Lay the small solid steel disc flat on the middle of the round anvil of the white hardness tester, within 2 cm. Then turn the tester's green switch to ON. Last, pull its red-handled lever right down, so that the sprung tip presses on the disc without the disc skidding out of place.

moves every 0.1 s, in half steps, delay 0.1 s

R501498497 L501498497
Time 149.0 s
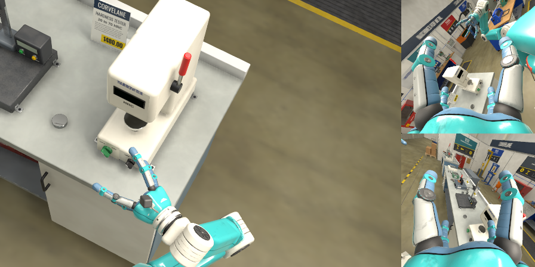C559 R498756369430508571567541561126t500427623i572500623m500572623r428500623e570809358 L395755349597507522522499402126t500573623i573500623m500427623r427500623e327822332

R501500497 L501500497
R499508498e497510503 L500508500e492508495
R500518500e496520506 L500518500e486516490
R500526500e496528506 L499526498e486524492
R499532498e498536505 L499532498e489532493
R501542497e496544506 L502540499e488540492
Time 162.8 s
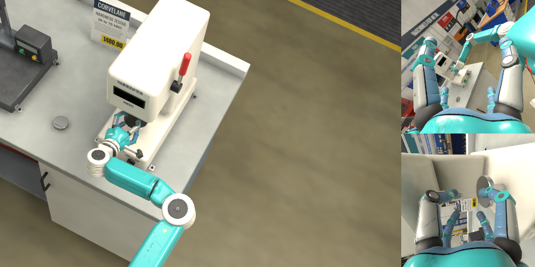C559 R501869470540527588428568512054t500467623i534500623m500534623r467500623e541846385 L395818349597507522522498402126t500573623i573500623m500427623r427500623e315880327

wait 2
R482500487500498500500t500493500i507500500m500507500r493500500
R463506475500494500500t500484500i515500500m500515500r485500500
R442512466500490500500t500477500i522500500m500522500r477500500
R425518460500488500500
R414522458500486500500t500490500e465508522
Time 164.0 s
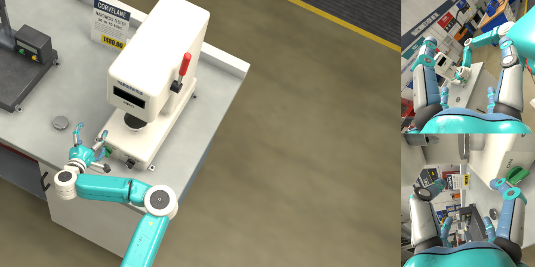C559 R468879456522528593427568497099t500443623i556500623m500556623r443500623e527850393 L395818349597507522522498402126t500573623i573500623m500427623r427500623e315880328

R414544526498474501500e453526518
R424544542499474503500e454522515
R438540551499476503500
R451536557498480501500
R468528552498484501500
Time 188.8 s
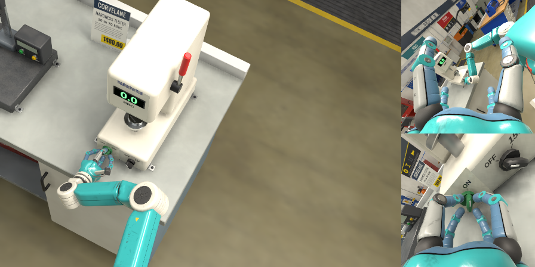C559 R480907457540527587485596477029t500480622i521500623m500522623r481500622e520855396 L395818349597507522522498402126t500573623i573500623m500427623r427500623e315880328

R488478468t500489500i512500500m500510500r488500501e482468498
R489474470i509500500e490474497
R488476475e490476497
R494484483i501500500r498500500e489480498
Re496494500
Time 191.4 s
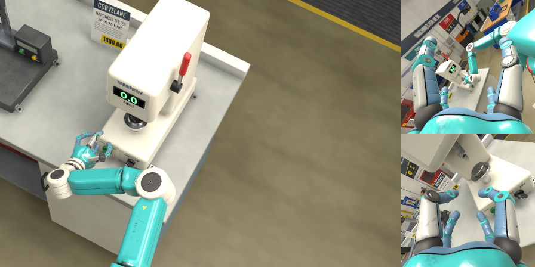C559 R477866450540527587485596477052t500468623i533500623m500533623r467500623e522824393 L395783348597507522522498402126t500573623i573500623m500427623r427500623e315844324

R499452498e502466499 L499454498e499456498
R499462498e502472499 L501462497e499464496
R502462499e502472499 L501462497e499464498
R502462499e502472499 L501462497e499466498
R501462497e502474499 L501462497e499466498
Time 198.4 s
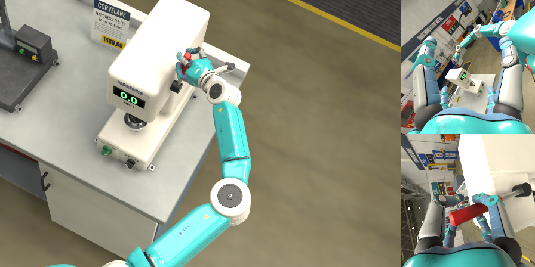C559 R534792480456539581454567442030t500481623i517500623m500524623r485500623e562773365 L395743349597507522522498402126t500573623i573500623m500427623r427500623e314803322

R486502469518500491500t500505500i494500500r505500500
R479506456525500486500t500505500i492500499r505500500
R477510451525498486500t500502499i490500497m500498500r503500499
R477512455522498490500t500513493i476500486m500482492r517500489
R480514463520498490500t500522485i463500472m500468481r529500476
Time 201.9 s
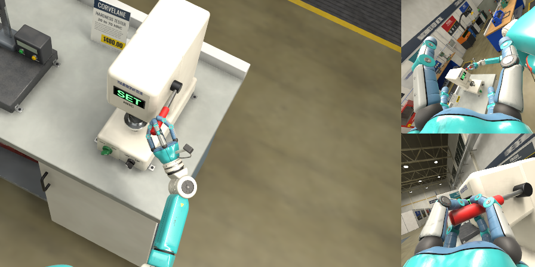C559 R516824447452452573506582557005t500493618i511500622m500511619r500500618e527865339 L394743348597507522522498402126t500573623i573500623m500427623r427500623e314803322

R514518491t500500498i485500488m500493494r503500494
R511514489t500478504i515500500m500518504r474500505
R512514491t500473505i528500502m500528505r461500506
R517518487t500474505i531500502m500531505
R525524480t500485502i527500500m500524503r477500503
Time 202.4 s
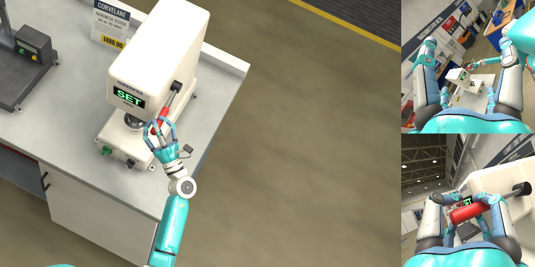C559 R517825446452454575506583556039t500473622i526500623m500525621r478500622e527865338 L395743348597507522522498402126t500573623i573500623m500427623r427500623e314803322

R531524473i514500500m500509501
R537526467i502500500m500501500
R545524460i495500501m500497500
R553524452
R551522455i496500500
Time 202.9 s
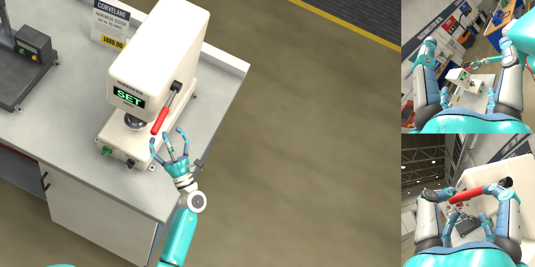C559 R527833438453454575506583555063t500463623i540500623m500539623r463500623e529866331 L395743349597507522522498402126t500573623i573500623m500427623r427500623e314803322

R542516463
R527508475
R513502489
hold
hold
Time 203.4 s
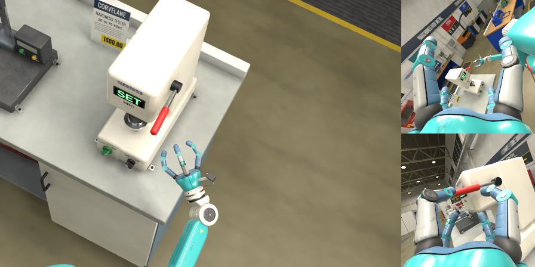C559 R535836431453454575506583555062t500463623i538500623m500538623r463500623e532866325 L395743349597507522522498402126t500573623i573500623m500427623r427500623e314803322

hold
hold
hold
hold
hold
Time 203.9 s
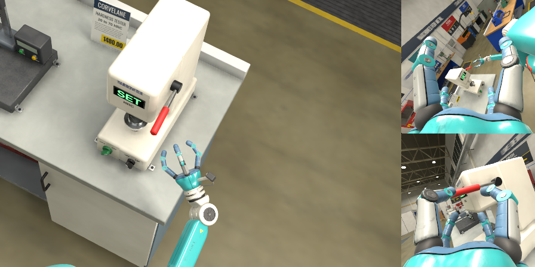C559 R535836431453454575506583555062t500463623i538500623m500538623r463500623e532866325 L395743349597507522522498402126t500573623i573500623m500427623r427500623e314803322

hold
hold
hold
hold
hold
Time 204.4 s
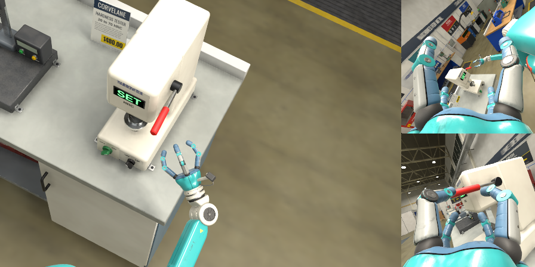C559 R535836431453454575506583555062t500463623i538500623m500538623r463500623e532866325 L395743349597507522522498402126t500573623i573500623m500427623r427500623e314803322

hold
hold
hold
hold
hold
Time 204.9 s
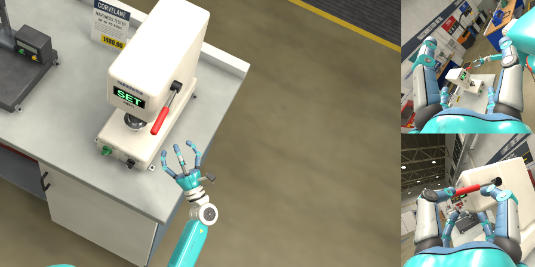C559 R535836431453454575506583555062t500463623i538500623m500538623r463500623e532866325 L395743349597507522522498402126t500573623i573500623m500427623r427500623e314803322

done
